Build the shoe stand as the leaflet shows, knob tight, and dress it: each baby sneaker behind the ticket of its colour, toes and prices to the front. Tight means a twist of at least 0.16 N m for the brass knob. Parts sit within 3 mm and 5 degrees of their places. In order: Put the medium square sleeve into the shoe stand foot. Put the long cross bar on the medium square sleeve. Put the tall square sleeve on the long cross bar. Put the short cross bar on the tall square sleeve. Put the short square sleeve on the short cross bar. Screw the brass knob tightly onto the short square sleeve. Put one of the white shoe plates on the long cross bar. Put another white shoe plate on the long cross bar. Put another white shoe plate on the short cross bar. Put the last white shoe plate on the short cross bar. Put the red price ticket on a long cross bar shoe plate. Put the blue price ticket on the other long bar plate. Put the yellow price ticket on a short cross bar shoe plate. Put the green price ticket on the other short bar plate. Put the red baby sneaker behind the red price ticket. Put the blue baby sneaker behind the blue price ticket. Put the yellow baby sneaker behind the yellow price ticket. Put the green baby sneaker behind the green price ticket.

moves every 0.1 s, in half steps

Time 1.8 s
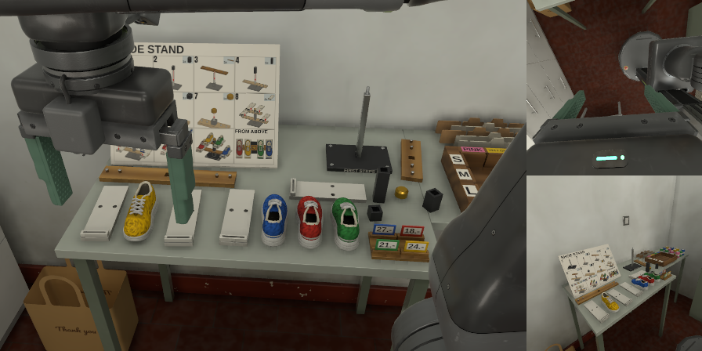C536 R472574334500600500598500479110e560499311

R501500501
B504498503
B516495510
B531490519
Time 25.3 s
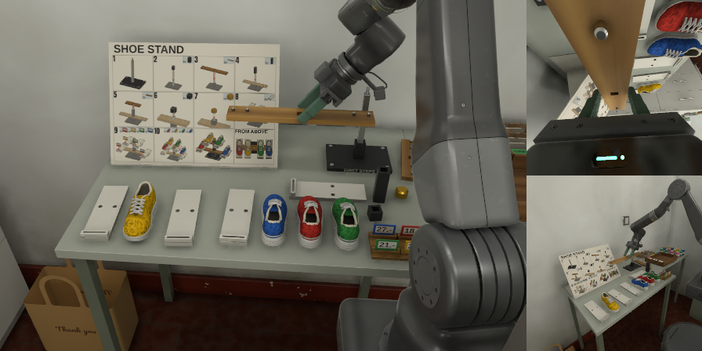C536 R528632483436576505492500400049e559523412

R599458502
R601458503
R599458502
R598460501
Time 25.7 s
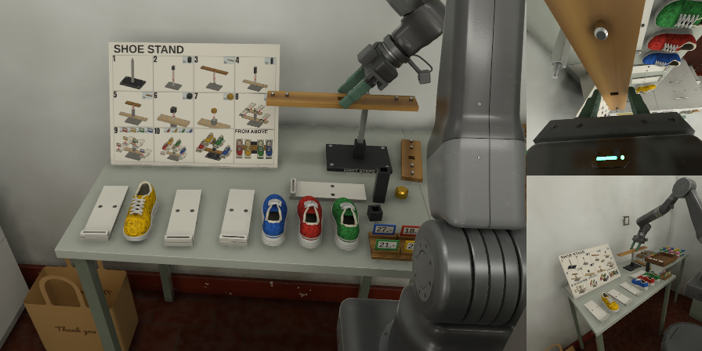C536 R550623484436576505492500400049e570521409

R588464500
R574472500
R547490500
R521508501
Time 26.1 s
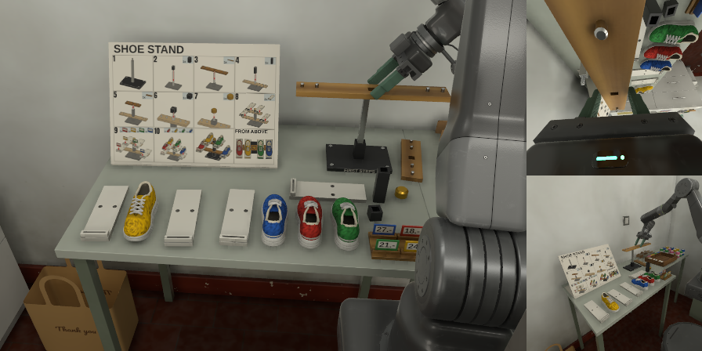C536 R564619484436576505492500400049e577520408

R506510500
hold
hold
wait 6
R497500497
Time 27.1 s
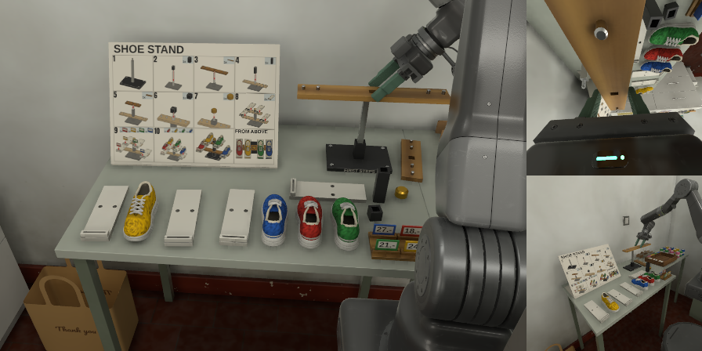C536 R564620484436576505492500400049e577521409

hold
hold
hold
R501498514
R503498532501498501500
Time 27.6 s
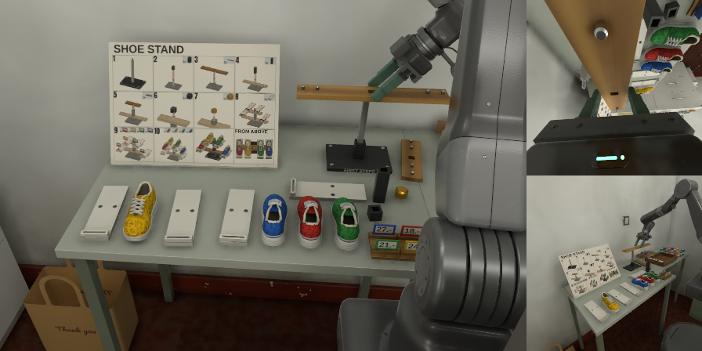C536 R564620486436576505492500400049e577522409

R503498549
R505498559
R503508549
R503518532
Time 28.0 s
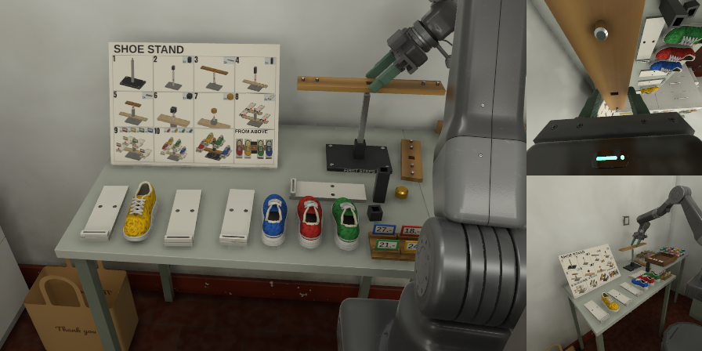C536 R565621496435576504493500400049e578529417

R501522514
R500526503
R500516497
R500508497503500500500
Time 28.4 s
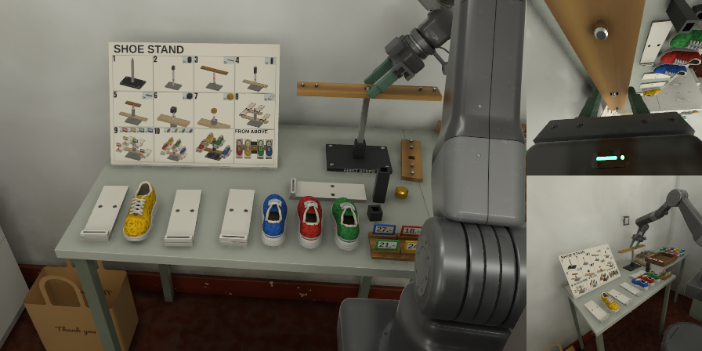C536 R565626499435576505493500400049e579532420

R500504497
R500500497500500500500
hold
hold
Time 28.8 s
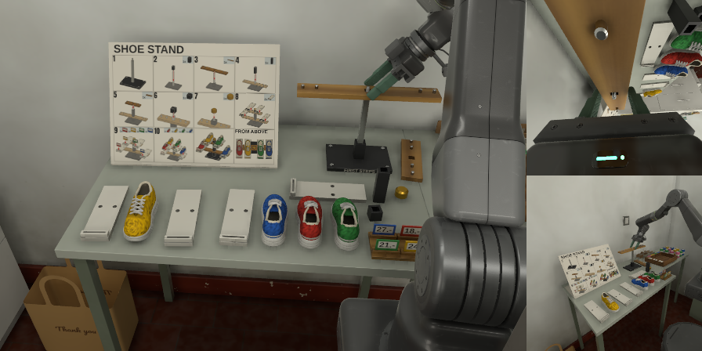C536 R565627499435576505493501400049e579532420

R500512497
R500530497
R500550497
R498566496
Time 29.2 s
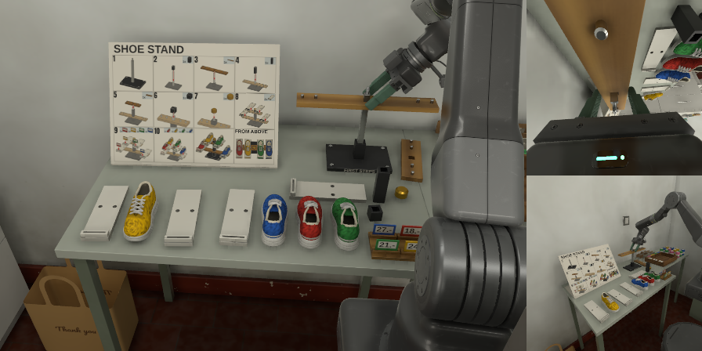C536 R565635499435576505493501400049e579534423

R498572496
R500572497
R500570497497498500500
R498564496
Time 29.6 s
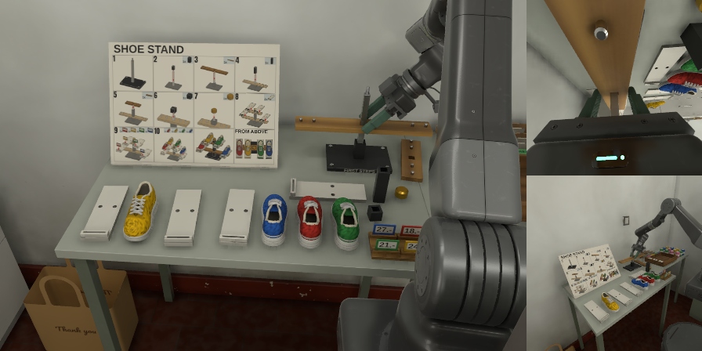C536 R565651499435576505493500400049e580542430

R500550497
R500534497
R500522497
R498514496
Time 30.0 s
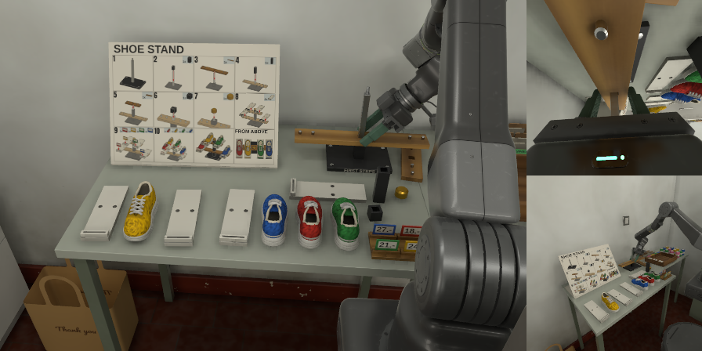C536 R565659499435576505493500400049e581548433

hold
R500500497
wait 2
R500500497500500500510
R501496499
R508486497
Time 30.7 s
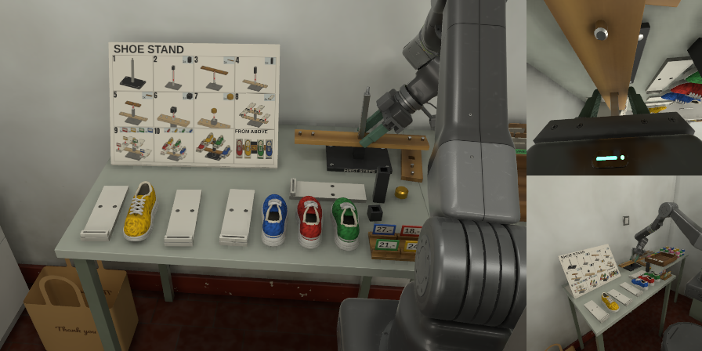C536 R565659499435575504493500400049e581548433

R520474496
R528460496
R528448496
R517428497
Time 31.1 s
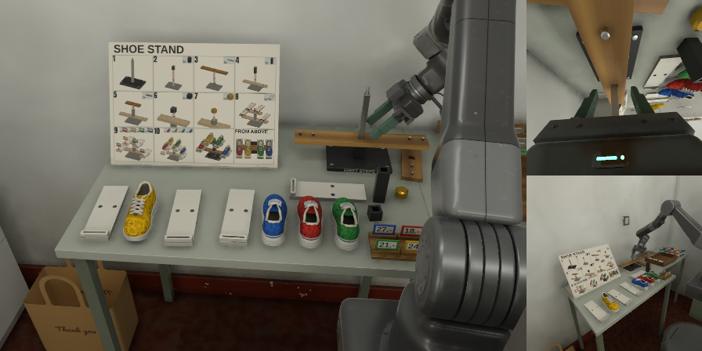C536 R571651499435576505493500400059e584544430

R506410497
R498400493500496497500
R498402485501488493485
R496414469504472487500
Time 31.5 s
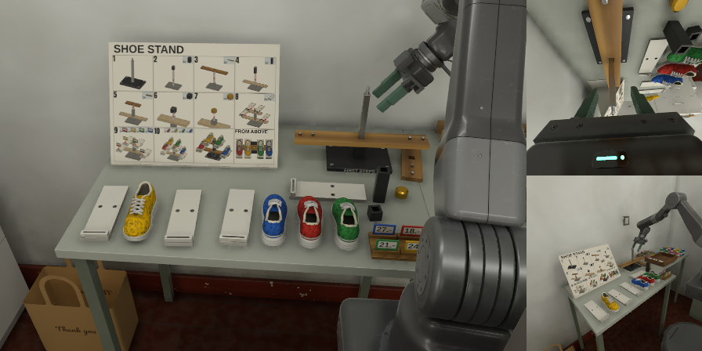C536 R571633498436577503495500400059e581534422

R497430453506456479500
R497456445508446474500
R498478441506442473500
R499496439506442473500
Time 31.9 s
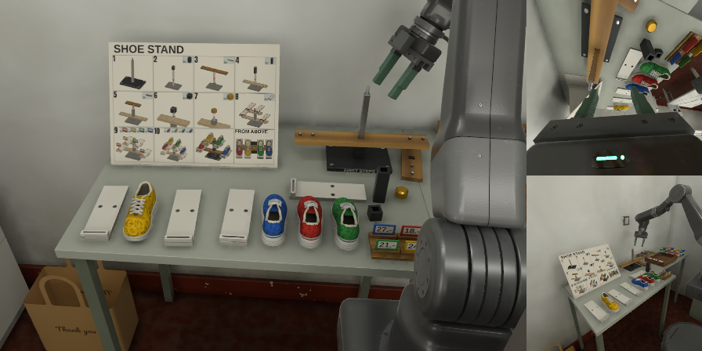C536 R571620486454587486535503406059e574526415

R499504442509442473500
R501510443513442474500
R501514446518444478500
R499516448522444482500
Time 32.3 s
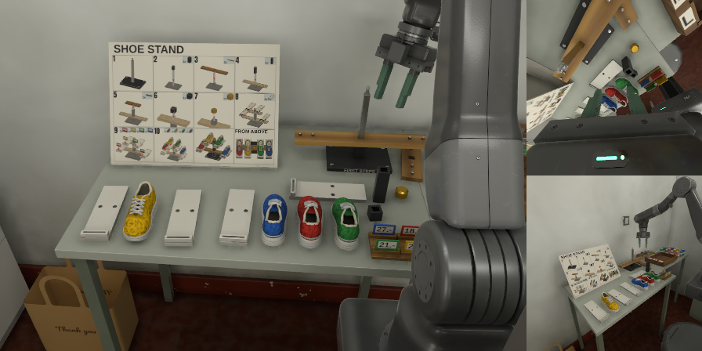C536 R571622474479596480572501430044e567519407

R497522451524444486500
R497532451524444486500
R498544455524446486500
R497556462521454489500
